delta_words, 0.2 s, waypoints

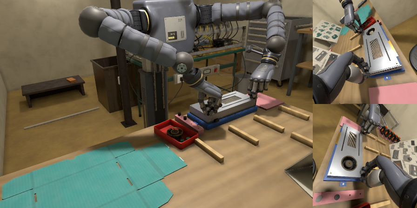R 178 395 759, 0 100 1, 99 0 11, 4, tips 14 36 124, 24 54 126, 6 54 125, -10 43 56, -22 42 51. L 399 395 888, 0 100 0, 70 0 71, 3, tips 16 -36 124, 24 -55 126, 6 -54 125, -10 -43 56, -22 -42 51. Base. Camera 468, -2 43 90, 100 4 0

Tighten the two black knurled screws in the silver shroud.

R left 1 away 2 cw 11 close 4t503513496i498493498m499495498r500500500l501499501 L left 1 up 1 cw 11 close 3t500489497i499506498m500502499r500500500l501501501 B500500500
